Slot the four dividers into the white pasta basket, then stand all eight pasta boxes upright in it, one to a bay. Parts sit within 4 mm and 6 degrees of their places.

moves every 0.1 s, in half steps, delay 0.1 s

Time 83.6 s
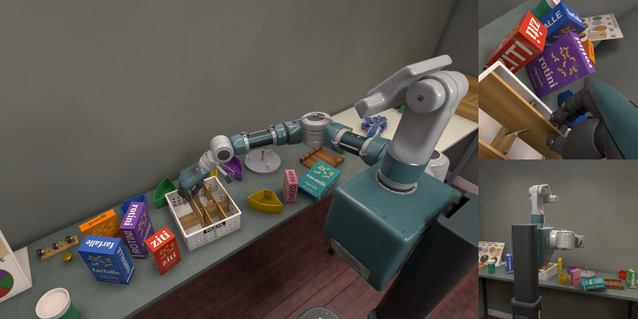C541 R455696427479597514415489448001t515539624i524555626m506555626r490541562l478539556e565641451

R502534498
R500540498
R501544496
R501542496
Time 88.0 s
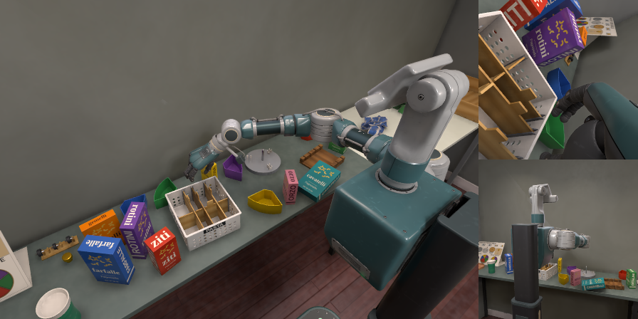C541 R461691454471592526421493439049t515515624i524578626m506579626r491540566l479539559e573641456

R522492586516488504500e513508506
R520498582516490504500e508508503
R516502569514492504500
R514504555510494501500
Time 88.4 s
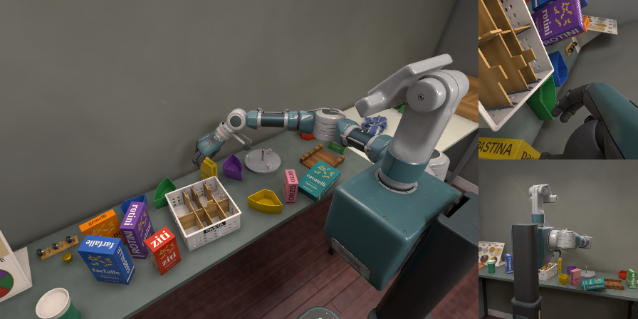C541 R465689473466588533426497432049t515515624i524578626m506579626r491540566l479539559e577642458

R511504538508496501500
R505500521506496501500
R503500509
hold
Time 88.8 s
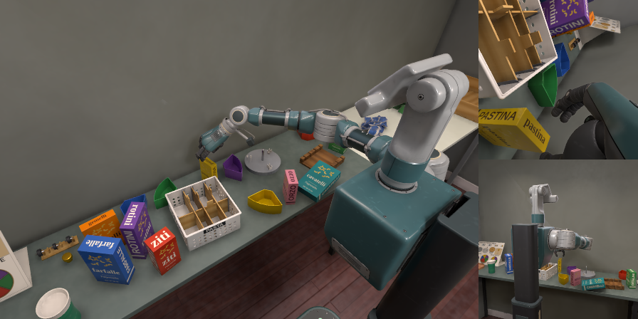C541 R467690481464586536429500430049t515515624i524578626m506579626r491540566l479539559e577643458

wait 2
R501498496
hold
R501504496
R499510496
R497518493
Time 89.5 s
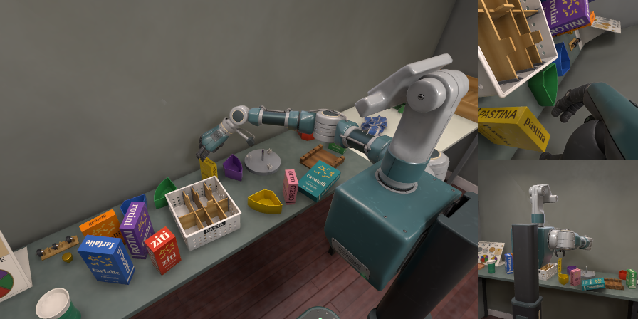C541 R467690481464586536429500430049t515515624i524578626m506579626r491540566l479539559e577643458

R497526493
R499532494
R499532496
R499530496
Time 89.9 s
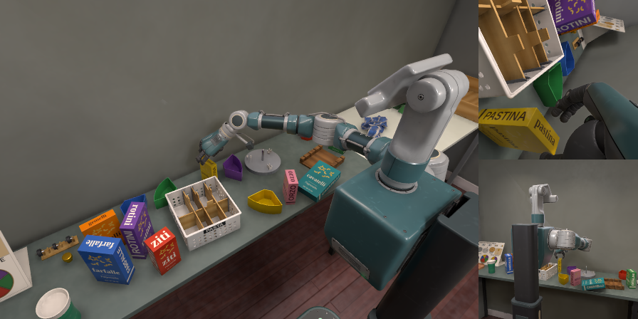C541 R466696480464586536429500430049t515515624i524578626m506579626r491540566l479539559e576646457

R501526496
R501518496
R501510496
R501504496
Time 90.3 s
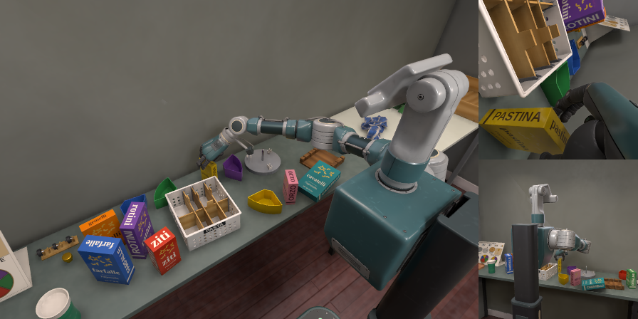C541 R466702480464586536429500430049t515515624i524578626m506579626r491540566l479539559e576650455

hold
hold
hold
Rt500506500i500494500m500494500
hold
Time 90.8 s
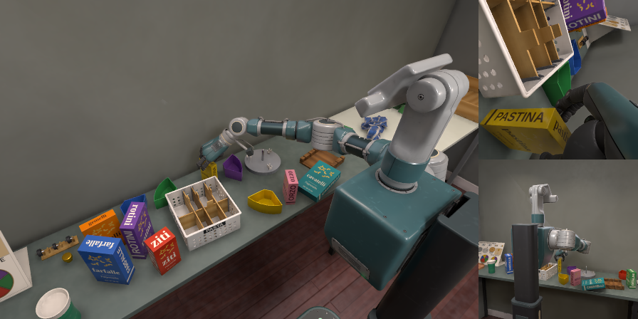C541 R466702480464586536429500430048t515515624i524578626m506578626r491540566l479539559e576650455

Rt500506500i500494500m500494500
Rt500505500i500493500m500494500
Rt500504500i500493500m500494500
Rt500504500i500493500m500494500
